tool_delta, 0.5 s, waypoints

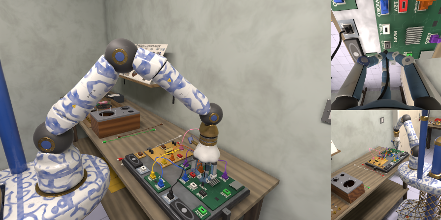R 154 458 567, 0 100 0, 100 0 3, 2, tips 0 -9 147, 9 5 147, -7 4 146. Base. Camera 588, 1 33 95, 100 -2 0

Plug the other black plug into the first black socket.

R504498505500501434498t500501499i498499499m502500500 B500500500
